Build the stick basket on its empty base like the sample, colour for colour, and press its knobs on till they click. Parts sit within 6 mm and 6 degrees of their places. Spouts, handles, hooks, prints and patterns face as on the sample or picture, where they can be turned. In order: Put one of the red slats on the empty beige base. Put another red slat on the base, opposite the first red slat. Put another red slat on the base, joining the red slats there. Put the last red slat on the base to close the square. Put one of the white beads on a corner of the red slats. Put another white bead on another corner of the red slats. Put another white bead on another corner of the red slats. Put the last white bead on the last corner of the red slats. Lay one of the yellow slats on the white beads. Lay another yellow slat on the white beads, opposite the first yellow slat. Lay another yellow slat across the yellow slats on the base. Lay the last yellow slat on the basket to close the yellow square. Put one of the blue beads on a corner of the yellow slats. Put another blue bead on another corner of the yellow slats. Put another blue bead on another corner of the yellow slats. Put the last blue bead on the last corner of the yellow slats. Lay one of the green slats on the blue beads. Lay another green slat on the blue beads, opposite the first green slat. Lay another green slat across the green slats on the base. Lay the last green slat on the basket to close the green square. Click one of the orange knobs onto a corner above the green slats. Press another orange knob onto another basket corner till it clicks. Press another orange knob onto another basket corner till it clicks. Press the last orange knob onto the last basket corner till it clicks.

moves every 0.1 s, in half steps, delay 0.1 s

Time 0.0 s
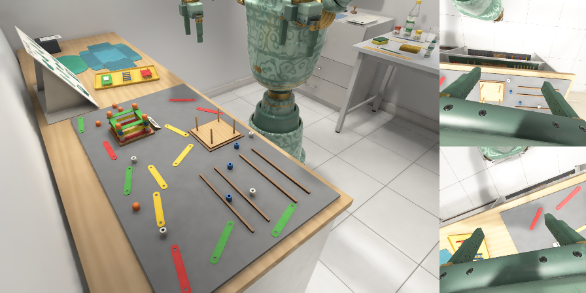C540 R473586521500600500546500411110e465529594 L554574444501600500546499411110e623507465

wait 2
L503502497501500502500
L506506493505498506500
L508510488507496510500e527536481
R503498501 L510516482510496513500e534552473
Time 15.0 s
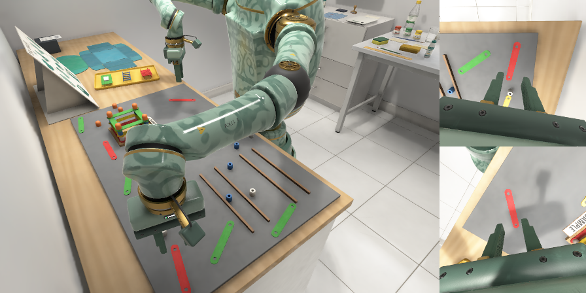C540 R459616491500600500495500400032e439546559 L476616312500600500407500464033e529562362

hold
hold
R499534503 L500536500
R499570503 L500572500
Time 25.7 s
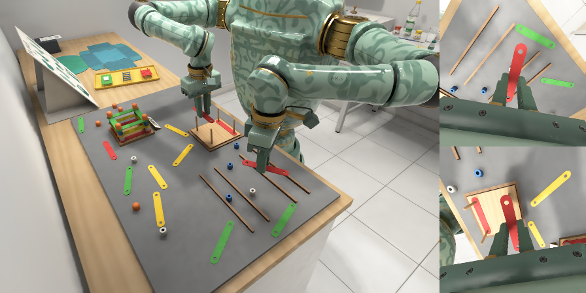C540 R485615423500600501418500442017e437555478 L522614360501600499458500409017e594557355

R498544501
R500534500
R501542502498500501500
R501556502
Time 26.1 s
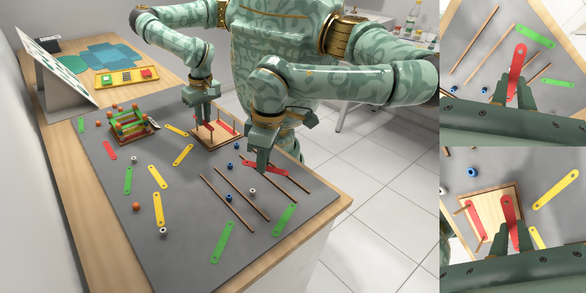C540 R485624423500600500418500442017e437561477 L522614360501600499458500409017e594557355

R501558502
R500548500
R500530500
R501512502500500500513
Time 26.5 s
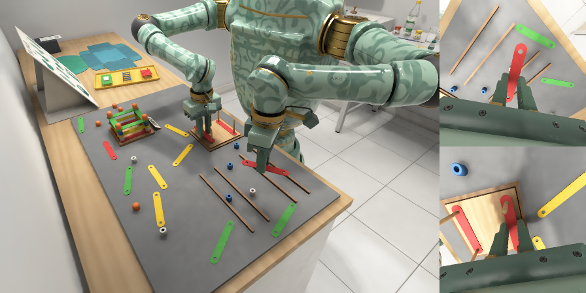C540 R485635423500600500418500442017e437567477 L522614360501600499458500409017e594557355

R501502502
hold
hold
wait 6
R501470502 L493498519500490500500
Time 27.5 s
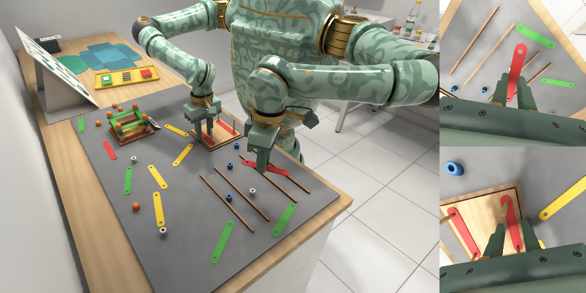C540 R485636424500600500418500442030e437567477 L522614360501600499458500409017e594557355

R498442501 L485500540500478500500
R487420500 L480500557500472500500
R469416494500500500503 L475500566500468500500
R440432490 L472498570500466500500
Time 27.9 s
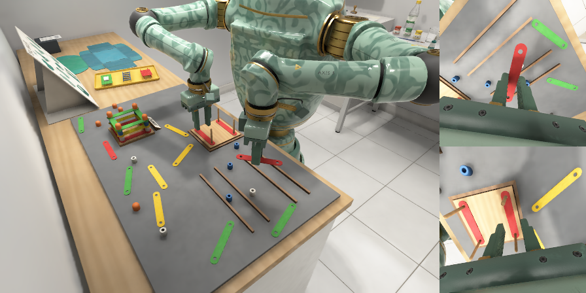C540 R481622423500600499418500442031e436558479 L518614370501600499476499403017e588555355

R414456484 L473500572500468500500
R398476483 L471500572500468500500
R395486482500502500500 L472502570502468499500
R395490482 L472502570502468499500
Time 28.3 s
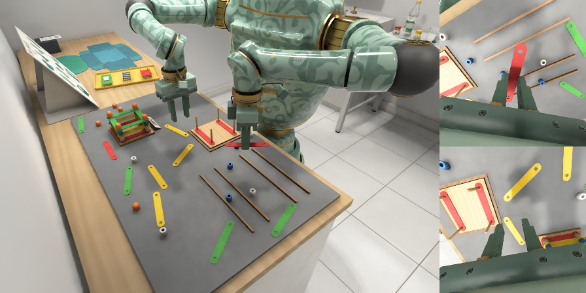C540 R462615419501600500418500443033e433553486 L512614385501600499499499400017e577551356

R395494482 L473502572500466500500
R393498483 L473502572500466500500
R392500481 L473502572501468502500
R394500480 L472506570501468502500
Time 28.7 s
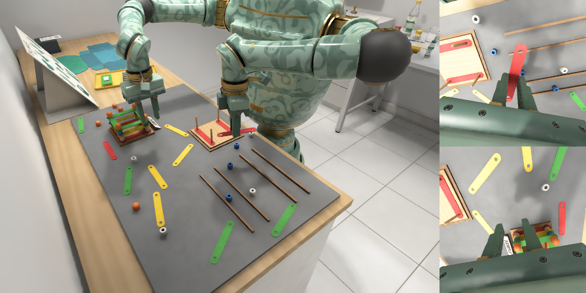C540 R439614415501600500418501443033e432552488 L506615400501600499524499403017e564546360

R397500481501500502500 L474506569500468500500
R399500482 L476508568500466500500
R404500482 L476512564500468500500
R419500486499502503500 L481516550501470502500
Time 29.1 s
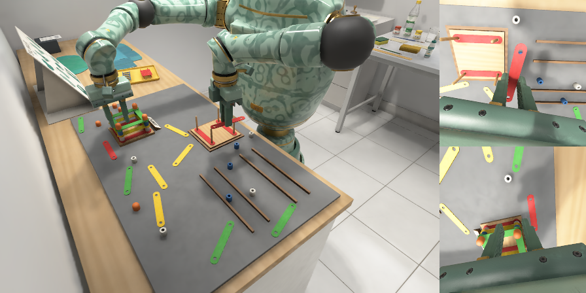C540 R417614411501600500418501443033e435553481 L501617415502600499546498411017e550543367

R438500489 L487518534501472502500
R466500493 L495512518
L499504507502494499500
R502500499
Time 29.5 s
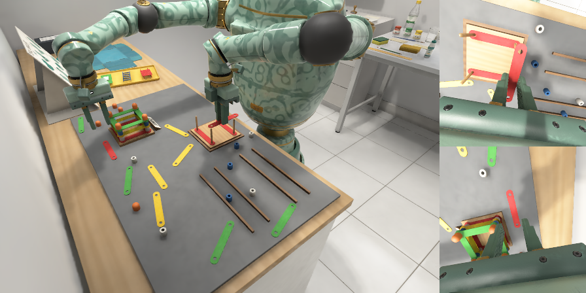C540 R409614410501600500417500443033e438555476 L499620419502600500557499418017e546543370

L501500502500500500500
hold
hold
L502498499
R500510500 L501500502
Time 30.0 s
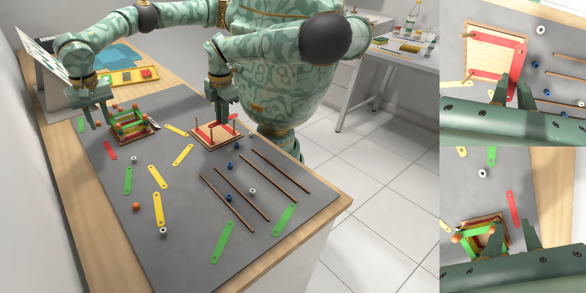C540 R409614410500600500417500444033e438555476 L499620419502600500557499418017e546543370

R502528499 L500504504
R501540497 L498508505501500502500
R501544497 L498510505
R504554498 L500512504
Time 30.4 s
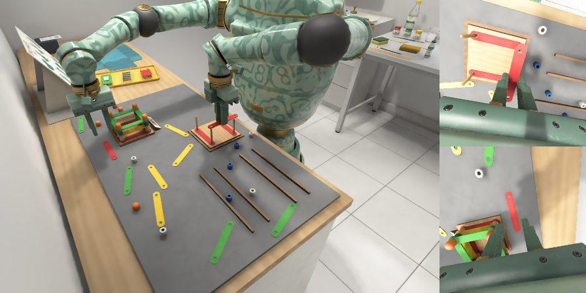C540 R409622409500600500417500444033e438559475 L499622420501600500557500418017e545544370

R502572499501498502500 L501520502
R500576500 L500532500498500501500e494530496
R502562499 L500548500
R502538499500500500500 L500556500
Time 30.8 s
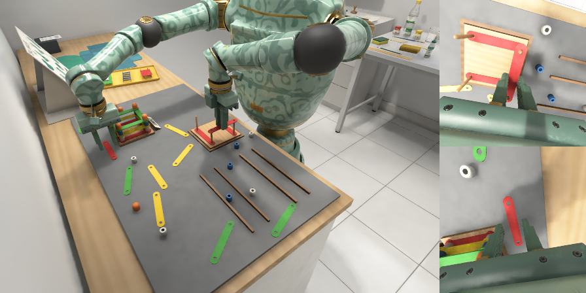C540 R409636409500600500418500443033e440568473 L499629420501600499557499418017e544550369

R501518502 L501552502
R501506502 L503538501
L502520499
L500506500
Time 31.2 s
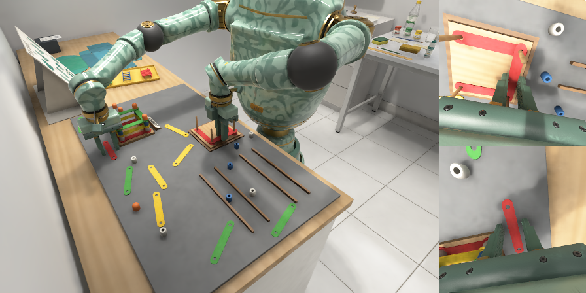C540 R409639409500600500418500443033e440569473 L499637420501600499557499418017e542556369

R500502500
R500502500500500500477 L500500500500500500513
hold
hold
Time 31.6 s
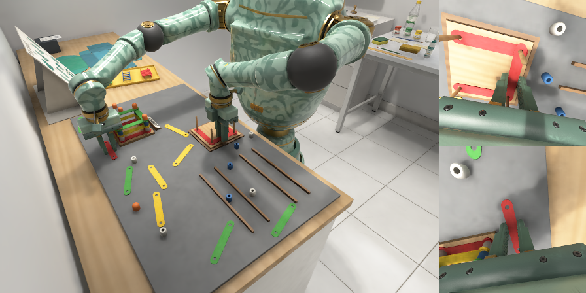C540 R409639409500600500418500443017e441569473 L499637420500600499557499418030e542556369

hold
R501502502500500500493
hold
hold
L501498502
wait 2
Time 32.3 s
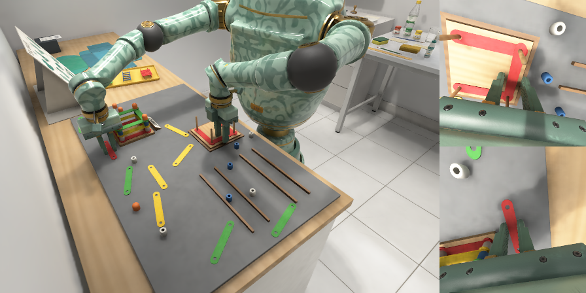C540 R409639409500600500418500443017e440569473 L499637420501600499557499418030e542556369

hold
R501474502 L500470500
R503444501 L499440498
R503412501 L493420485497504503500
R511404504500504500500 L490420467496508506503
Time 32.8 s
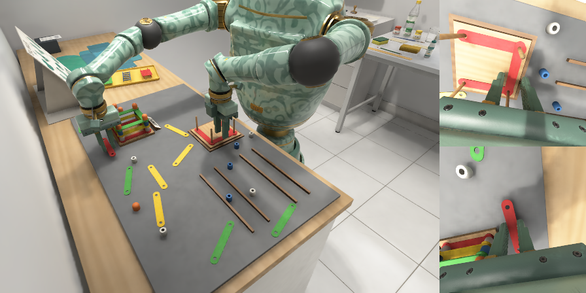C540 R409631409500600500418500443017e439563475 L498629420500600499557499418030e545548369

R534416511502518499500 L475446436495512509500
R558442522502536499500 L465480408493512510500
R580472531500548500500 L458500394493512510500
R596490537499554498500e471496557 L457502392494512511500
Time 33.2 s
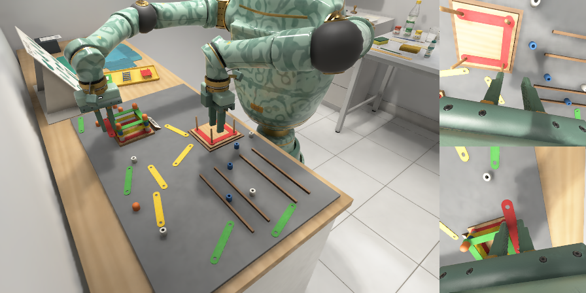C540 R418616412499600500409499458017e434554484 L492620405493600496550500413033e553547364

R604498540501556497500 L457502392494512511500
R604500540501556497500 L459502391494512511500
R603502539501556497500 L459504391494512511500
R603502539499556498500 L457504392493512514500
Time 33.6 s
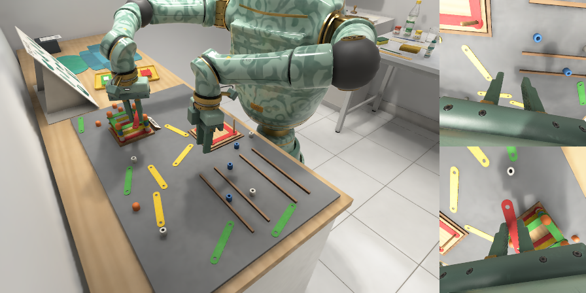C540 R439615420499600500400499497017e430555493 L483621382486599494542500409033e559554361

R604502540500556500500 L458504394493512514500
R604502540502558499500 L458506394495512513500
R603504539501558497500 L458508394495512513500
R603506539501556497500 L456512395495512513500
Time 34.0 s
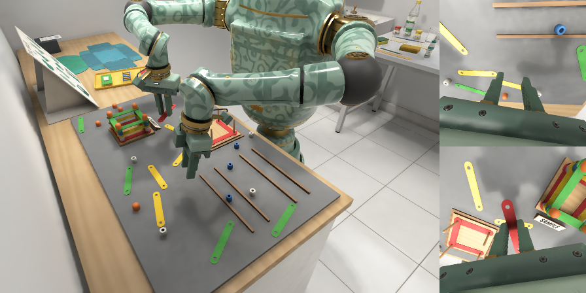C540 R460616428499600500407499537017e429558494 L475622359477597492534501406033e559561360

R601506538499556498500 L458514398495512513500
R595508536499556498500 L459518406495512513500
R579512530501552497500 L468526425495512513500
R561514523502546499500 L479530448494510511500
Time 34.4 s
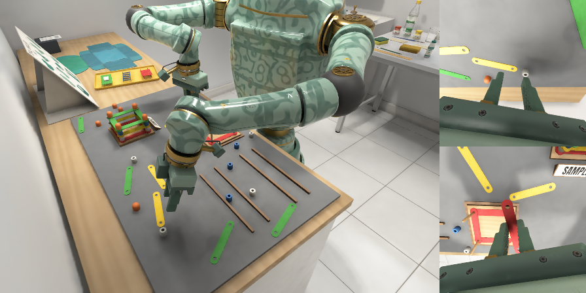C540 R480617436500600499429500571017e431563489 L466625339468594493525501403033e552568363

R534508513502528499500 L488522473497506508500
R513502505500510500500
L498500501498500501500
hold
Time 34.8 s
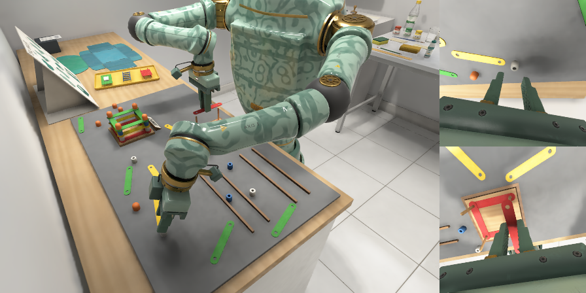C540 R486619438500600500442500582017e432566487 L464629334464593493521501402033e551571365

hold
R498508501 L503506501
R497516503500502500500 L503514501
R497522503 L504518500498500501500
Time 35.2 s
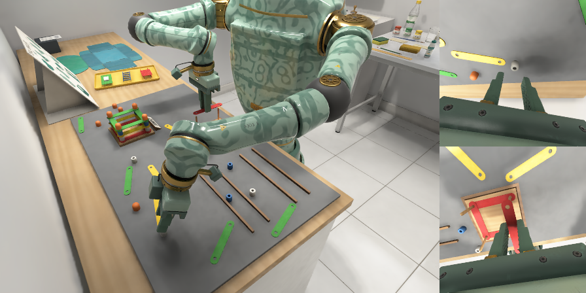C540 R485620438500600500442500582017e432567487 L464630333464593492521500402033e551571365

R499528503 L504518500
R500542500 L503520501
R500554500498500501500 L501520502
R501554502 L500518500
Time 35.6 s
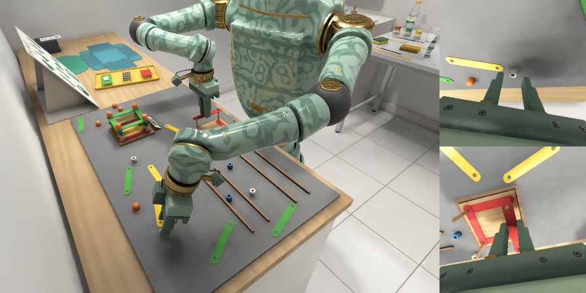C540 R485628438500600500443500582017e432572488 L465634333463593492521499402033e552574365

R501546502 L500518500
R500530500 L501514502
L501510502
R503502501 L502506499
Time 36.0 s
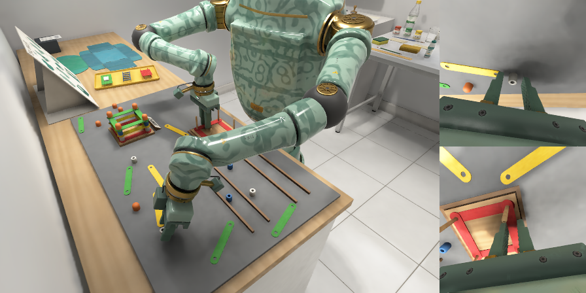C540 R485636438500600500443500582017e432576489 L465638334463593492521499402033e551575365

R503500501
hold
R500500500500500500513 L501498502500500500476
hold
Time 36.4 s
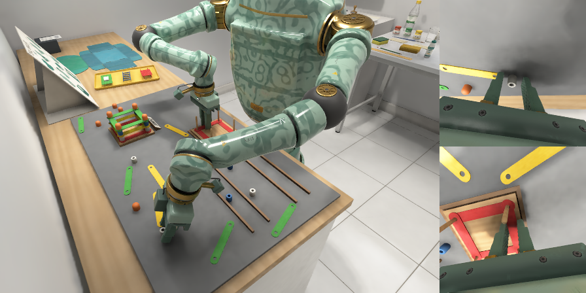C540 R485636438500600499443500582019e433576488 L465638333463593492521499402028e551576365

hold
L500498500
L500498500500500500494
hold
hold
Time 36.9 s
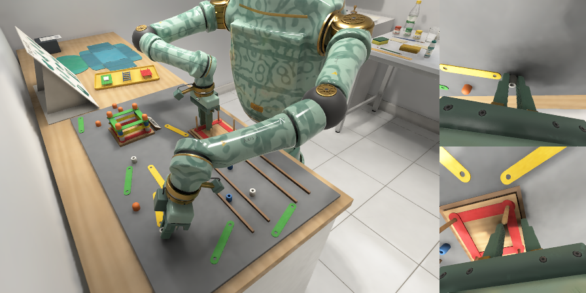C540 R485636438500600499443500582030e433576488 L465638333463593492521499402014e551576365

R501474502 L503472507
R500446500 L506444517500502500500
R490428492500496500500 L514428540500512500500e536458477
R476428480500490500503 L521430565500524500500
